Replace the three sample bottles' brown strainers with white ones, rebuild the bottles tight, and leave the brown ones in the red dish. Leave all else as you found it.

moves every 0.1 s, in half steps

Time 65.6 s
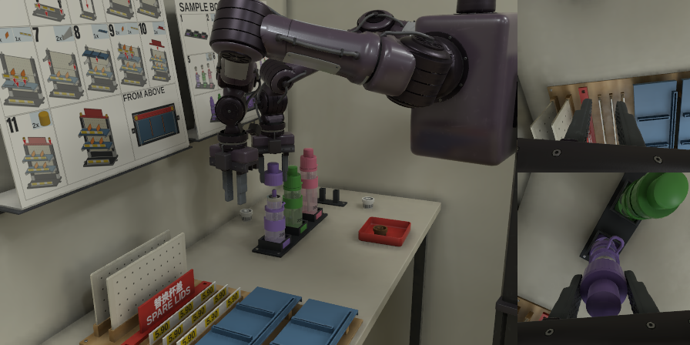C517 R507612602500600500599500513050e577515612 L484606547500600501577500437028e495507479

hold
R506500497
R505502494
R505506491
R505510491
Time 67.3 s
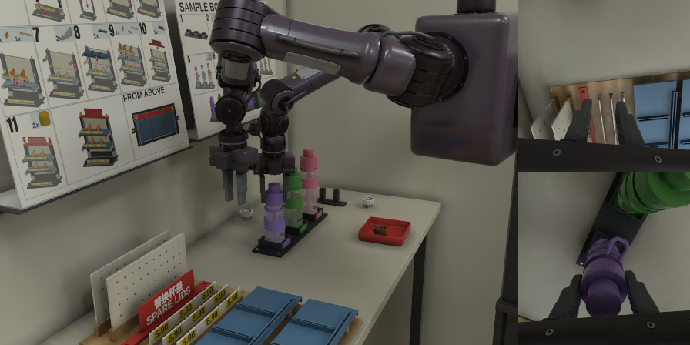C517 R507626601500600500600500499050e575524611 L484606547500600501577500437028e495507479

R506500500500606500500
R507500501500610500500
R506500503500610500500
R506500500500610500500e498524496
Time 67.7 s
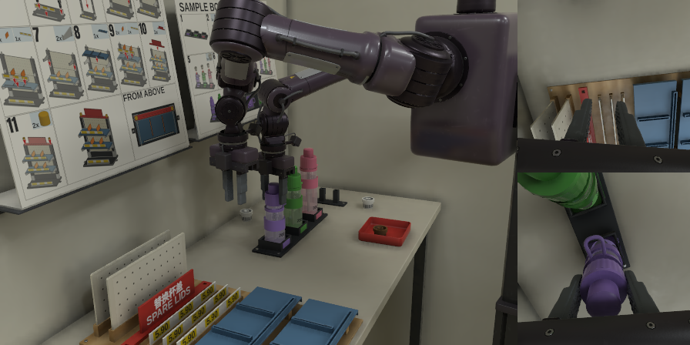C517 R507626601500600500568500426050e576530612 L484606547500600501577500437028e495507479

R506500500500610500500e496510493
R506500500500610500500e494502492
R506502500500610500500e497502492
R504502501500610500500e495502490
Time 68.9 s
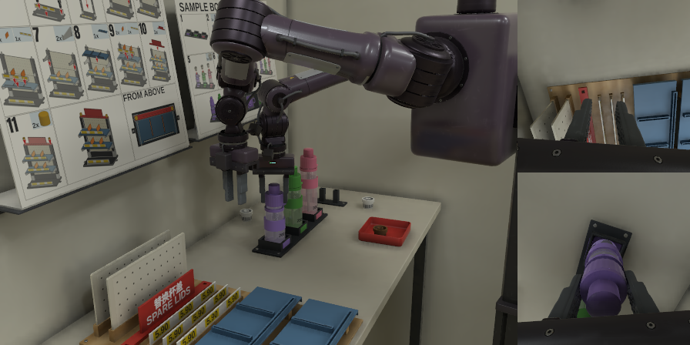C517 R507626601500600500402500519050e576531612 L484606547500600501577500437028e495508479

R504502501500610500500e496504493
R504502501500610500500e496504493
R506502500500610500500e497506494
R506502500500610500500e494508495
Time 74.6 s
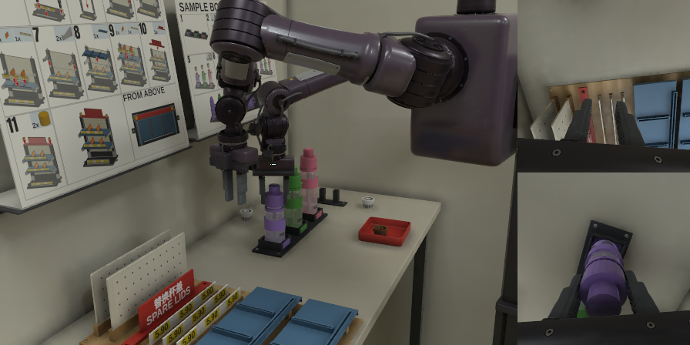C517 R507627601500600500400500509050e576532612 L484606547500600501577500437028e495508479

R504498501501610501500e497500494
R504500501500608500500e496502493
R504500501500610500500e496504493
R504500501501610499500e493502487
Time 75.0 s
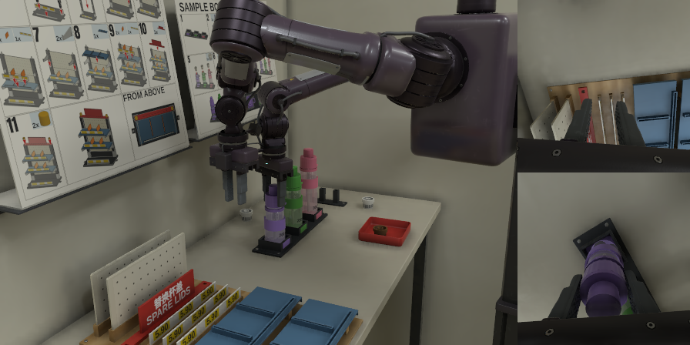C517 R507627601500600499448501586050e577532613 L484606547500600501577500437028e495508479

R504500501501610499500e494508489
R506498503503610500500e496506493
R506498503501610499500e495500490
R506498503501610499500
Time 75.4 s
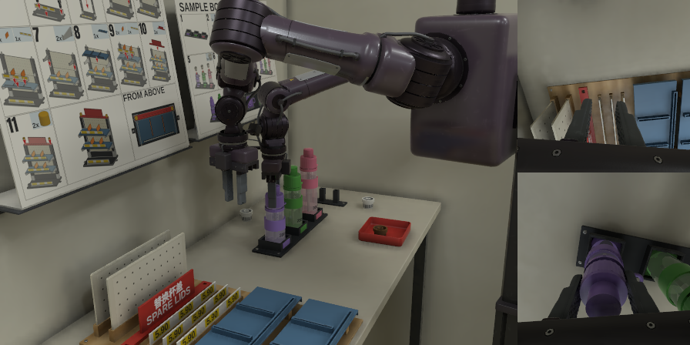C517 R507627601500600499519501598050e577533612 L484606547500600501577500437028e495508479

R506498500503610500500
R507498501501602499500e500518492
R507498501500562500500
R506500500500522500500
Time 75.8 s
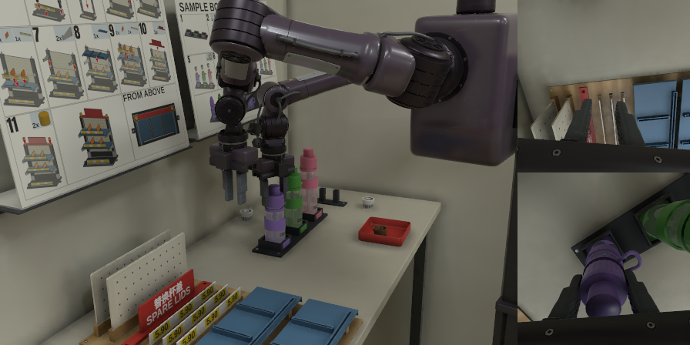C517 R507627601499600499583501556050e577536613 L484606547500600501577500437028e495507479

hold
hold
R506498500501500499511
hold
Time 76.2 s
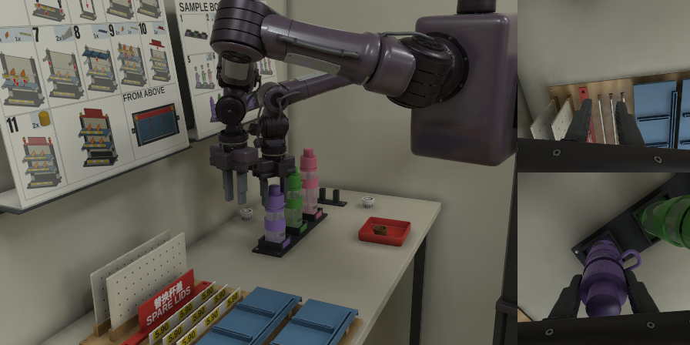C517 R507628601499600500584501554050e577536613 L484606547500600501577500437028e495508479

hold
hold
hold
hold
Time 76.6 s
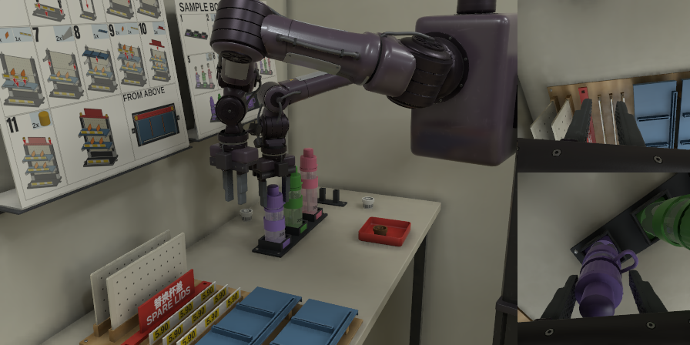C517 R507627601500600500584500554061e577536613 L484606547500600501577500437028e495508479

R503500500500492500500
R503500500500452500500
R503498500500412500500
R504496498500394500500
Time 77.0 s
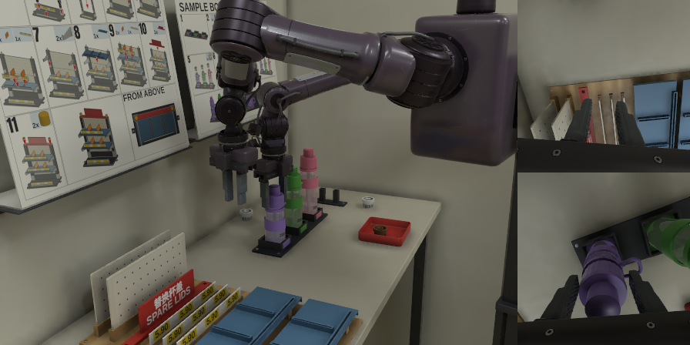C517 R507628601500600500560500580061e577534612 L484606547500600501577500437028e495508479

R504498498500390500500e488474486
R506498500500390500500
R504496501501392501500
R504498498500392500500
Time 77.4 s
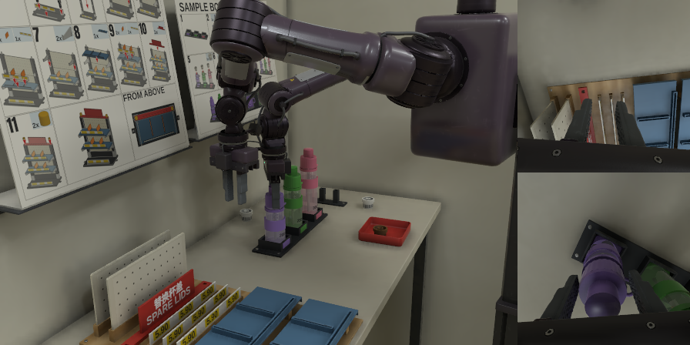C517 R507627601500600500492500600061e576528611 L484606547500600501577500437028e495508479

R504500498500390500500e488472483
R503498500500390500500
R504496501500390500500
R506498500500390500500e496500493
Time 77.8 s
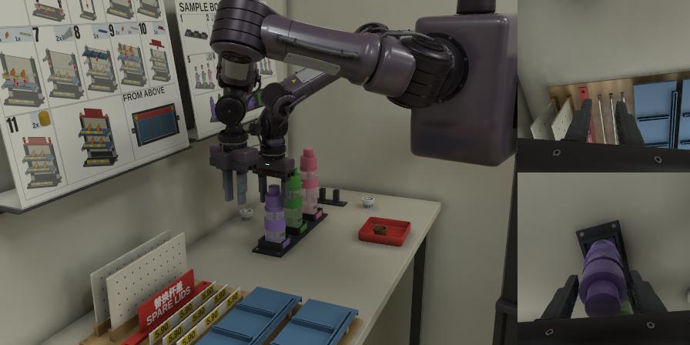C517 R507627601500600500420500561061e574522609 L484606547500600501577500437028e495508479

R504498501500392500500
R504500501500392500500e496506496
R503498500501390501500e497506497
R506500500500392500500e497506500
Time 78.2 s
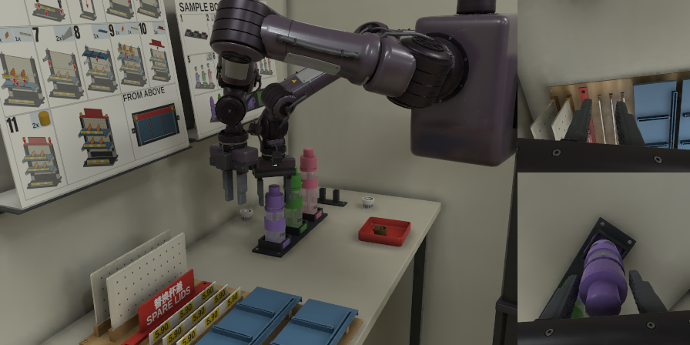C517 R507628601500600500404500472061e574522609 L484606547500600501577500437028e495508479

R504498501500392500500e497508497
R504498501500390500500e497510497
R503498500500398500500
R504498498500436500500e496502496
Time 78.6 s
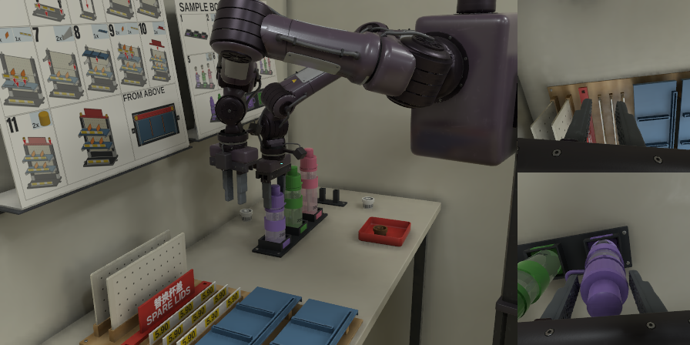C517 R507628601500600500454500411061e574522609 L484606547500600501577500437028e495507479

R504498498
hold
hold
R506498500500500500460
R506498500500500500460
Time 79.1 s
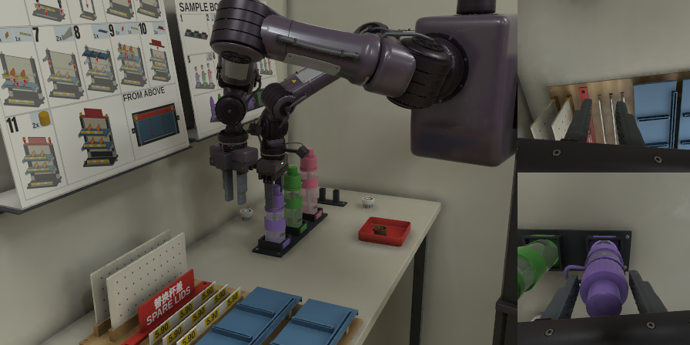C517 R507628601500600500463500407061e574522609 L484606547500600501577500437028e495508479

R504498501500500500460
hold
R503498500499500501460
R503498500499500501490
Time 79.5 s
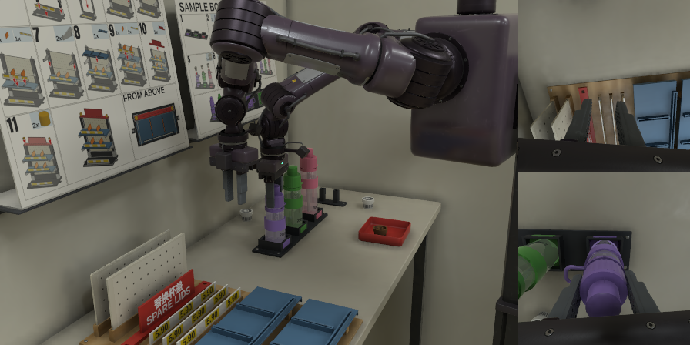C517 R507627601500600500463500407050e574522609 L484606547500600501577500437028e495508479

R503498500500508500490
R504500498500544500490
R504500498500582500500
R504498501500598500500
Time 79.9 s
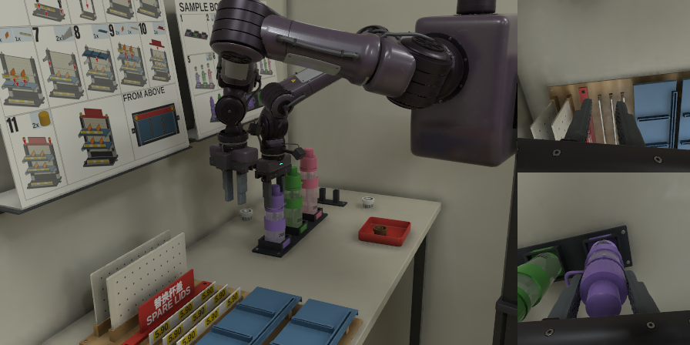C517 R507627601500600500435500424050e575525610 L484606547500600501577500437028e495508479

R504498501500600500500
R504498501500602503500
R504500501501602501500
R504500501500602500500e497522494
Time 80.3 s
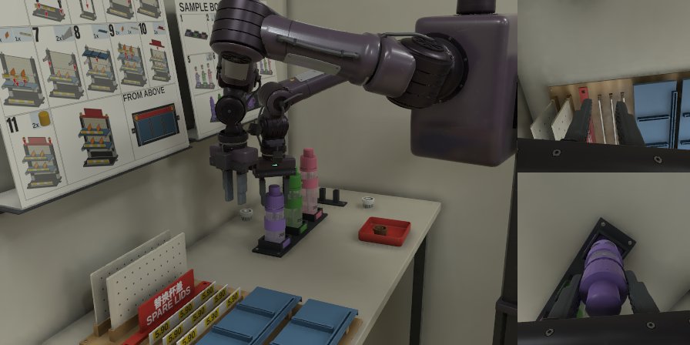C517 R507628601500600500402500481050e576531612 L484606547500600501577500437028e495508478

R504500501501602501500e498512496
R504498501501602501500e500510497
R504498501500602500500e496506493
R504498501500602500500e494500492
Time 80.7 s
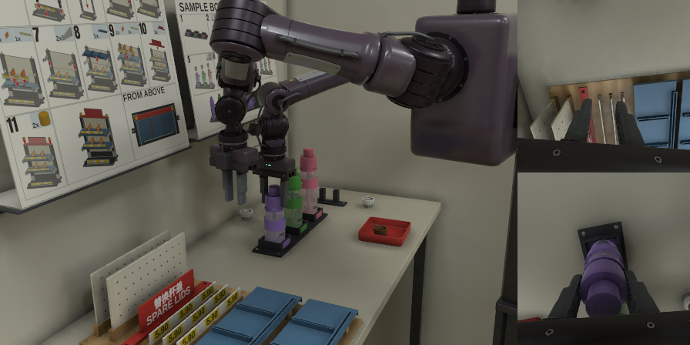C517 R507628601500600499422500563050e576533612 L484606547500600501577500437028e495507479

R504498501501602501500e494502495
R504498501503602500500e495502490
R504498501501602499500e493504487
R504498501501604499500e494504489
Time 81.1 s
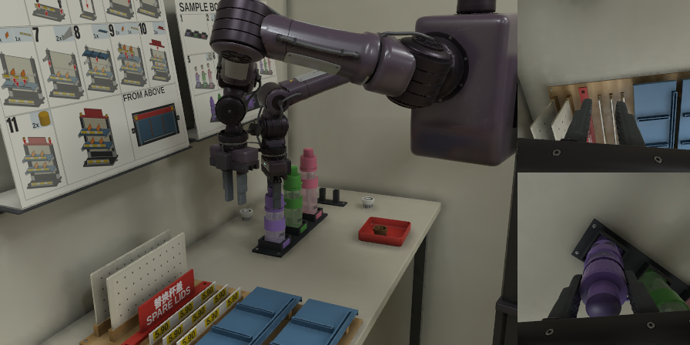C517 R507628601500600499489501599050e576533612 L484606547500600501577500437028e495507479

R504498501503602500500e495502490
R506498503503602500500e497504492
R506498503500598500500
R503500503500564500500
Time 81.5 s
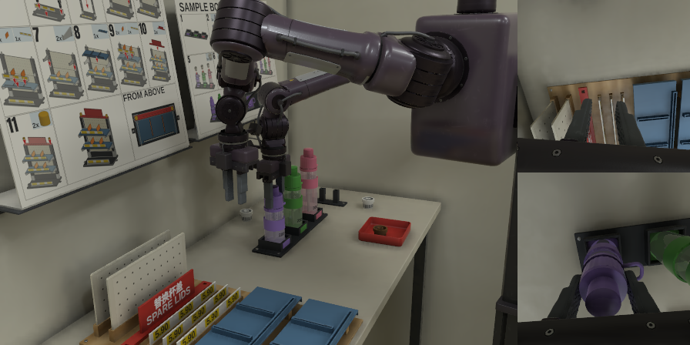C517 R507628601500600500557500582051e577534612 L484606547500600501577500437028e495507479

R503500503500528500500
R504500501
hold
R504500501500504500514
hold
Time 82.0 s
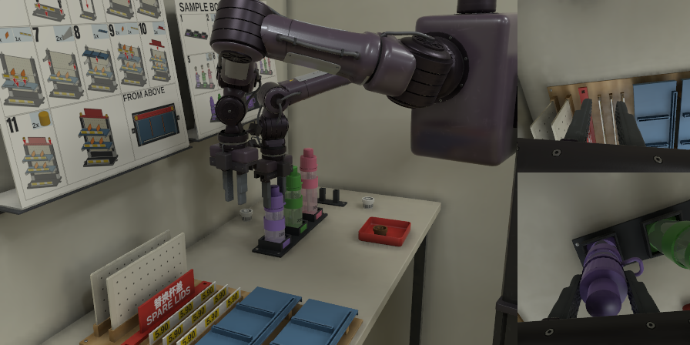C517 R507628601500600500566500576050e577535612 L484606547500600501577500437028e495507479

hold
hold
hold
R504500498
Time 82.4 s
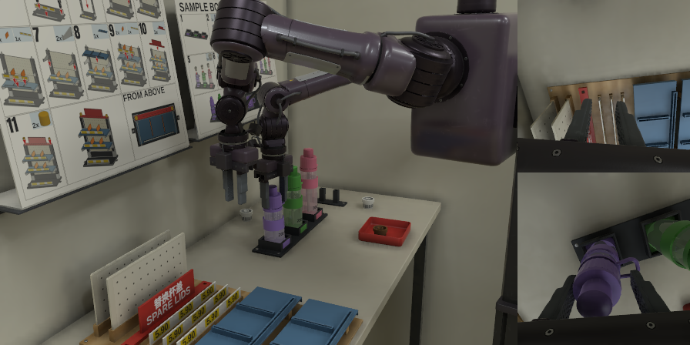C517 R507628601500600500567500575064e577535612 L484606547500600501577500437028e495507479

R504496498 L507498498
R504478498 L524494495499502501500
R504454498e494468500 L546490492499506501500
R506436497501498501500e497448503 L569486488500508500500
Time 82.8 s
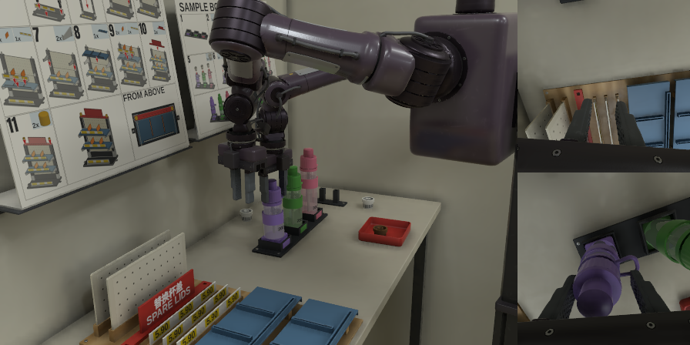C517 R507623601500600500567500574064e577532613 L488605546500600500576500435028e495507478

R510430493501494501500e502440504 L580486485500508500500
R521430478500488500500e506446505 L569488485500506500500
R527434462499482499500e510450507 L551490490500504500500
R533440451499478499500e510444501 L528494496
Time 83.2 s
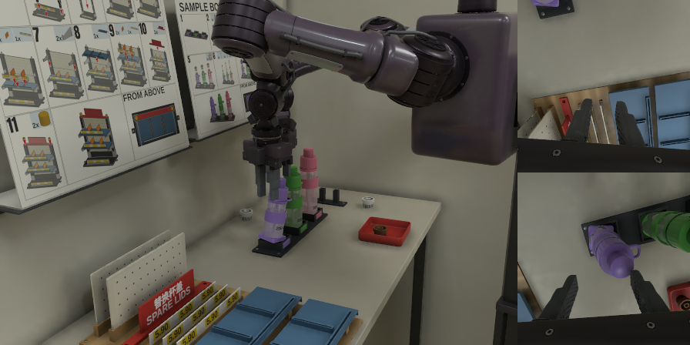C517 R511607595500600500558500581064e579519616 L503603543499600500573501431028e496506475

R535446448500476500500e510438495
R533454454500480500500e508450494
R527466465500484500500
R516482483
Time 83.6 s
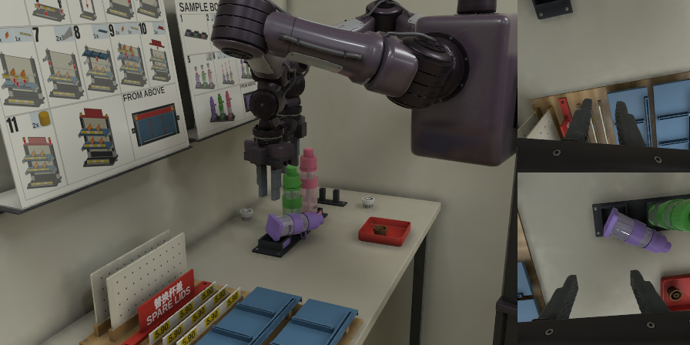C517 R517598586499600501546500589064e582508616 L503603543500600500573500431028e496506475

hold
R503500500499500499500
R503500500
hold
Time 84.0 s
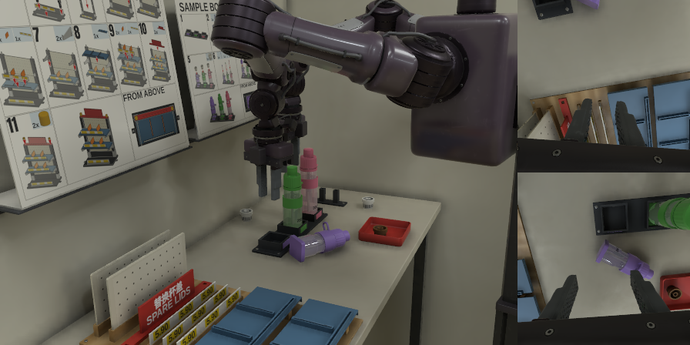C517 R517598586500600500546500589064e582508616 L503603543500600500573500431028e496506475

hold
hold
L504498501
L506498503
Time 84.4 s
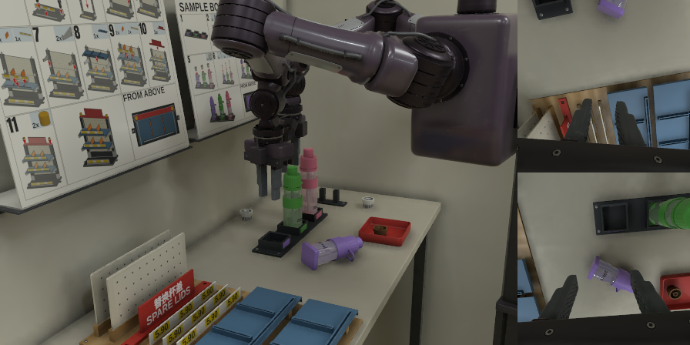C517 R517598586500600500546500589064e582508616 L504603543500600500573500431028e496506475

hold
hold
hold
B503500498
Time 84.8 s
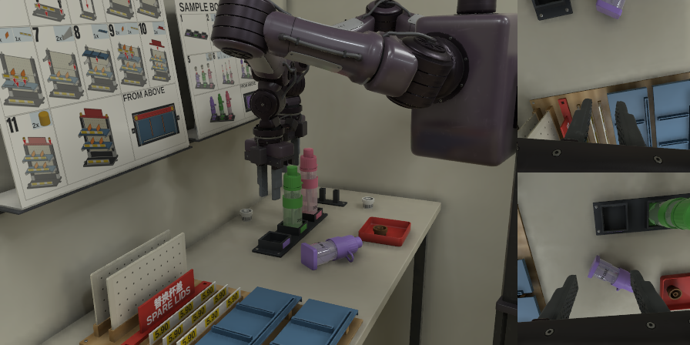C517 R517598586500600500546500589064e582508616 L504603543500600500573500431028e496506475

B510498491
B519496481
B528494472
B536493466
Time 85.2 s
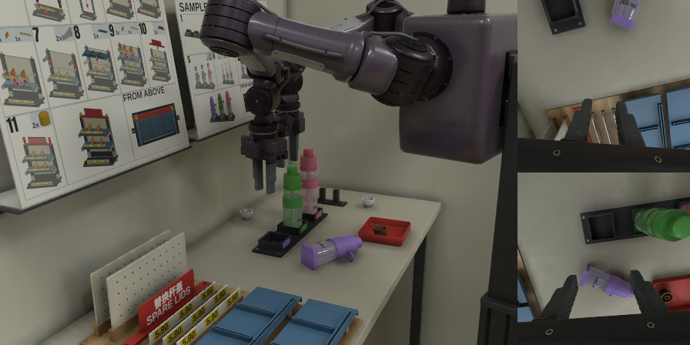C517 R516598599500600500552500585064e582508623 L500603558500600500568501427028e489506488

B540492463
B539492463
B536493465
B530494470
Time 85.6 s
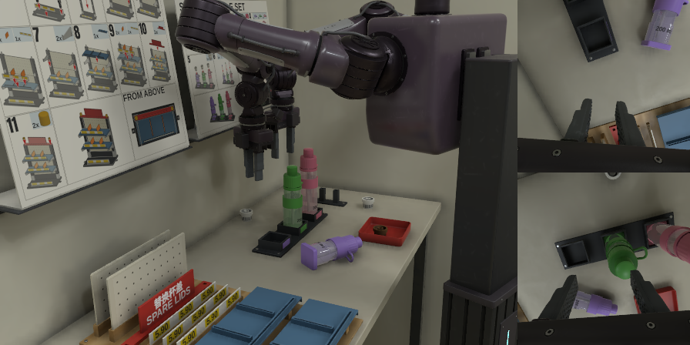C517 R514598625500600500561500579064e584508640 L494603585500600500560500420028e476506516

B523496477
B513498487
hold
hold
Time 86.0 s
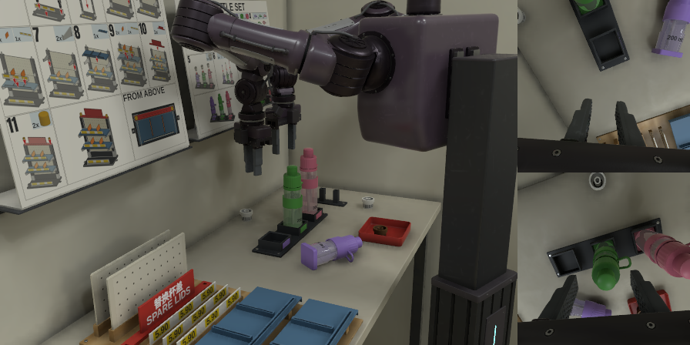C517 R515598631500600500564500577064e585508647 L494603592500600500557500418028e472506527

hold
hold
hold
hold
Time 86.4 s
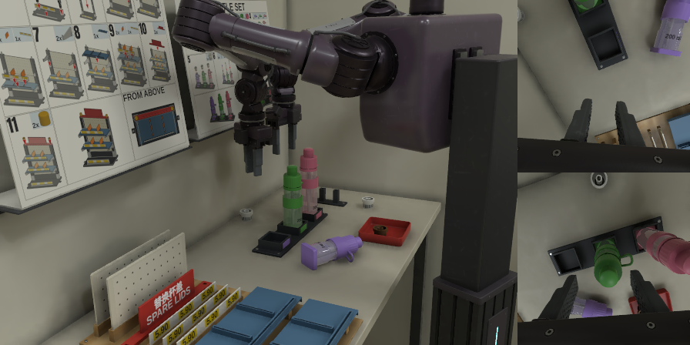C517 R515598630500600500564500577064e585508646 L494603592500600500557500418028e472506527

hold
hold
hold
R517510488500496500500 L498516479500492500500
